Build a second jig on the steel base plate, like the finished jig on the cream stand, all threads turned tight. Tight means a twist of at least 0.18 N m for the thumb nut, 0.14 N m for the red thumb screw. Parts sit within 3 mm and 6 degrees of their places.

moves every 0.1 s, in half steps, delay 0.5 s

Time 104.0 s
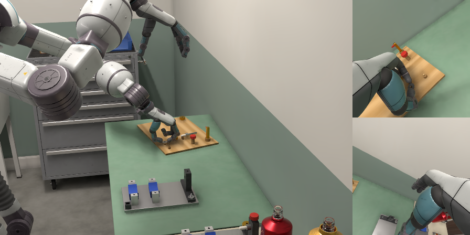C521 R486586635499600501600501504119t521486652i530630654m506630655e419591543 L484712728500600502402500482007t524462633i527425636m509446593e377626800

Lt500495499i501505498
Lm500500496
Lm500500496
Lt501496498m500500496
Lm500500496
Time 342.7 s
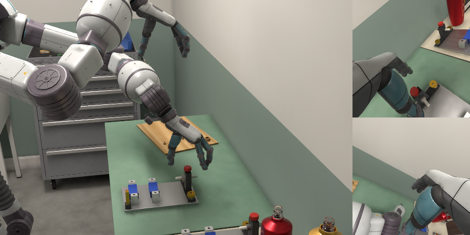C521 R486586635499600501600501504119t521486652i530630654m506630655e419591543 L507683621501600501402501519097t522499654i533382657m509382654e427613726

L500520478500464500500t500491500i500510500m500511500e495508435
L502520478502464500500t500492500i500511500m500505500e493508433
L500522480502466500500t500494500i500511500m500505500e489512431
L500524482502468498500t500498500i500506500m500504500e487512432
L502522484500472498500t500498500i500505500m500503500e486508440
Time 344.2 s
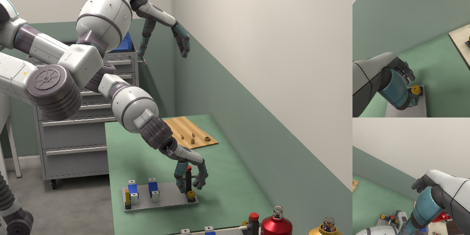C521 R486586635499600501600501504119t521486652i530630654m506630655e419591543 L508699608500600501414501449041t522472653i533410655m509411654e421622688

L500526498
L500520500
L500512500
hold
hold
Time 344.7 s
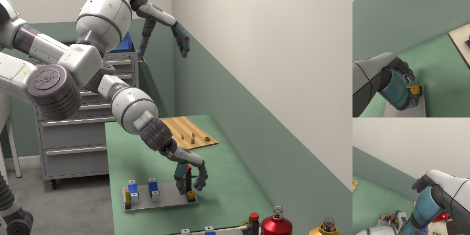C521 R486586635499600501600501504119t521486652i530630654m506630655e419591543 L508702608500600501414501449043t522473653i533410655m509410654e420623687

hold
Lt500498500i500502500m500502500
Lt500495500i500505500m500505500
Lt500495500i500505500
Lt500495500i500505500m500505500
Lt500495500i500505500m500505500
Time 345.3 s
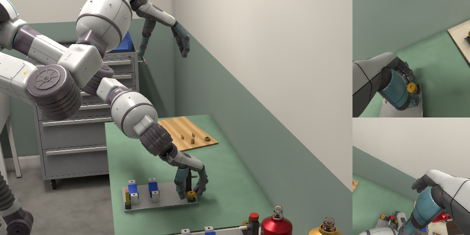C521 R486586635499600501600501504119t521486652i530630654m506630655e419591543 L509705608500600501414501449043t522473653i533410655m509410654e419624686

Lt500496500i500505500m500505500
Lt500496500i500505500m500505500
Lt500495500i500501500m500505500
Lm500499500
L498502500t499498500m500499500
Lt500489496i499508498m500507497
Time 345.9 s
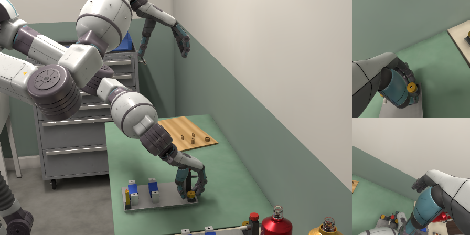C521 R486586635499600501600501504119t521486652i530630654m506630655e419591543 L509705608500600501414501449028t522466653i533418655m509418654e419624686

Lt502478492i498514496m499514495
Li498514496
Lt502479493
hold
hold
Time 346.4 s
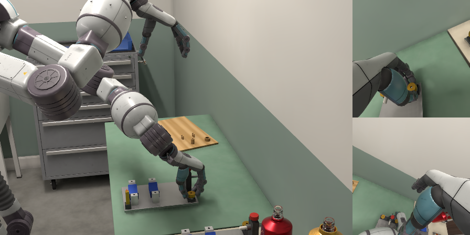C521 R486586635499600501600501504119t521486652i530630654m506630655e419591543 L509705608500600501414501449022t522461654i534419655m509419655e419624686

L500498500500508500500t502478492i498513496
L500498500500516500500t503475491i498515496m500513495
L500500500498522500500m500512495
L500500500498524500500t502479493i498512496m500510496e510496535
L500500500500526502500t501476491i498513495m500511495
L500500498500526502500t501473490i498515495m500512495
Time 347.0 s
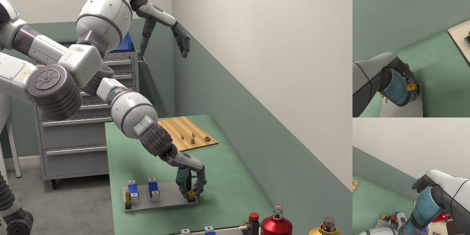C521 R486586635499600501600501504119t521486652i530630654m506630655e419591543 L509705608500600501413501450018t522460653i534421654m508422654e420625687

L500498498498524500500t501470488i497517494m500513494
L500498498498522500500
L500498498500516500500t500470488
L500498496500512500500
L500498496500510500500
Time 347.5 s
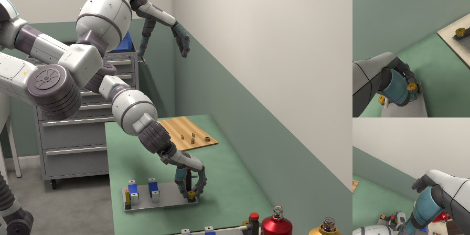C521 R486586635499600501600501504119t521486652i530630654m506630655e419591543 L509705608500600501405501470017t524460653i534421654m508424654e422624696

L500498496498508500500
L500498496498508500500
L500498496500508500500t498470488i498517494m500512495
L500498496500508500500
L500498496500508500500
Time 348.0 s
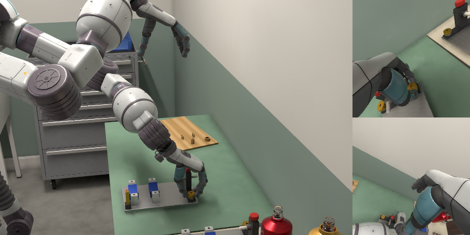C521 R486586635499600501600501504119t521486652i530630654m506630655e419591543 L509705609501600501401501485016t525459653i533421654m508424653e422624700

L500498496500508500500
L500498496500508500500t497470488
L500498496498508500500
L500498496498508500500
L500498496500508500500
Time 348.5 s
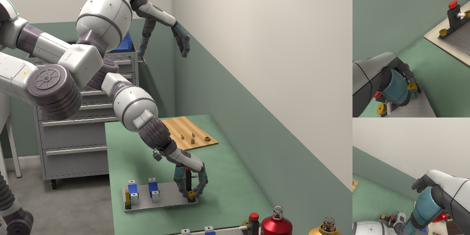C521 R486586635499600501600501504119t521486652i530630654m506630655e419591543 L509705609501600501400501491016t525459653i533421654m508424654e423624703

L500498496500508500500e504492504
L500498496500508500500t496470488e504492504
L500498496500508500500e503496506
L498498496500508500500e501498506
L500498496498508500500e501498506
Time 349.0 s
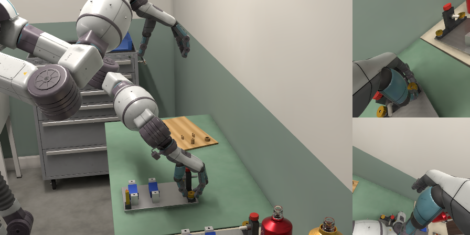C521 R486586635499600501600501504119t521486652i530630654m506630655e419591543 L509705609501600501400501498016t525459653i533421654m508424654e423624704

L501498494498508500500
L498498496500510500500
L498498496500510500500t496470488
L501498494500508500500
L499498494500508500500
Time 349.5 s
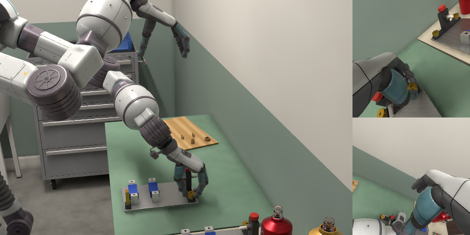C521 R486587635499600501600501504119t521486652i530630654m506630655e419591543 L509705609501600501400501503016t524459653i533421654m508424654e423623706

L498498496498508500500
L500498496498508500500
L501498494500510502500
L499498494500510500500
L498498496500508500500
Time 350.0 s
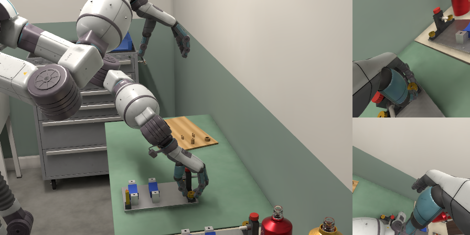C521 R486586635499600501600501504119t521486652i530630654m506630655e419591543 L509705609501600501401501511016t523459653i533421654m508424654e423623708

L498498496500508500500
L499498494498510500500t496471488m500511495
L499498494498510500500
L499498494500508500500
L499498494500508500500
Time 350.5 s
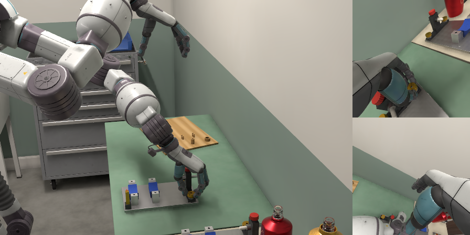C521 R486586635499600501600501504119t521486652i530630654m506630655e419591543 L509705609501600501402501517016t523459653i533421654m508424654e424622709

L499498494500510502500
L499498494498510502500
L499498494498510500500
L498498496500514500500
L498498496500520500500
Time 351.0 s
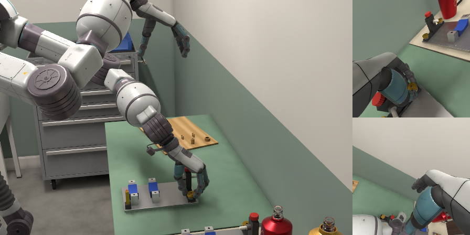C521 R486586635499600501600501504119t521486652i530630654m506630655e419591543 L509705609501600501403501523016t523459653i533421654m508424654e424622711

L500500498500496500500
Lt495471488
hold
hold
hold
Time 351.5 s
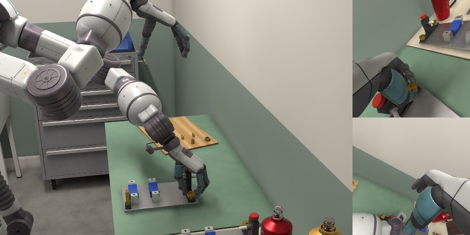C521 R486586635499600501600501504119t521486652i530630654m506630655e419591543 L509705609501600501405500533016t523459653i533421654m508424654e424621713

Lt497481493i499511497m500508497
Lt499495499i500503500m500502500
Lt500501500i500499500m500499500
hold
Lt499500499i499499499m500499499
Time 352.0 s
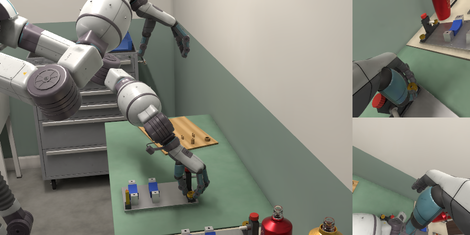C521 R486586635499600501600501504119t521486652i530630654m506630655e419591543 L509705609501600501404501529016t522459653i533421654m508424654e424622712

Lt499500500m500499500
Lt499503500i500496500m500496500
Lt500509500i500492500m500492500
Lt500511500i500492500m501489500
Lt500507500i500495500m501493500
Li500499500
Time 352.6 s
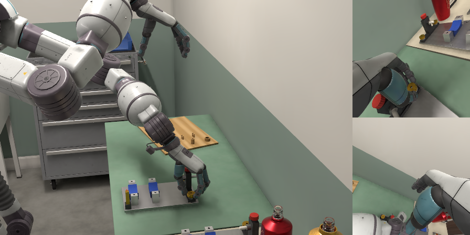C521 R486586635499600501600501504119t521486652i530630654m506630655e419591543 L509705609501600501404500529021t522462653i533419654m508422654e424622712

hold
hold
Lm500501501
hold
hold
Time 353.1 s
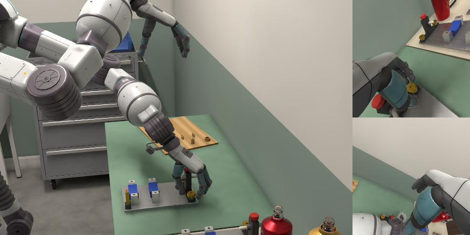C521 R486586635499600501600501504119t521486652i530630654m506630655e419591543 L509705609501600501404500529041t521472653i533411654m509411654e424622712

L500488500t500501501i500499501m500499500
L500476500
L500464500500498500500t500501500
L500458502500494500500m500499500e509478509
L500446504500484500500e512474505
L500434504500474500500e512472499
L498422504500468500500e512470497
L499412508500466500500e515464495
L498404516502466500500e514460499
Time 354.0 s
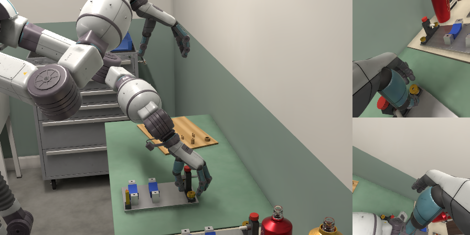C521 R486586635499600501600501504119t521486652i530630654m506630655e419591543 L509699609501600501404501528042t521473653i533410655m509411655e425619714

L496402524502466500500e514458503
L492408537502466502500e511460513
L491420551502466502500e508466523
L487462569502466502500e502486536
L484508579502466500500e493510544
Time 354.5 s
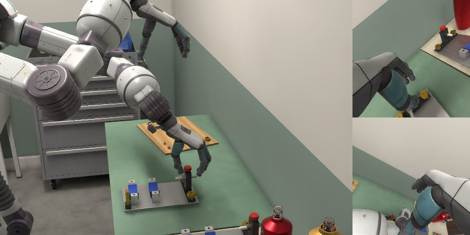C521 R486586635499600501600501504119t521486652i530630654m506630655e419591543 L508681610501600500400501505043t521474653i533410655m509410655e428613714

L487552571502466500500e489532529
L490576553502466502500e485542509
L492596537502466502500e483552488
L494596523502466500500e484550476
L496588516502466500500e486546464
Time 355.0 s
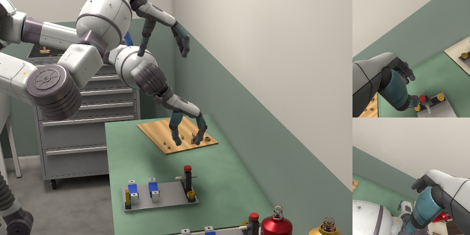C521 R486586635499600501600501504119t521486652i530630654m506630655e419591543 L505661624501600500404501470043t521474653i533410655m509410655e429606723

L497580510500468500500e484542458
L500566504500476498500e488532465
L498552502500486498500
L496542502502494500500
L500524500
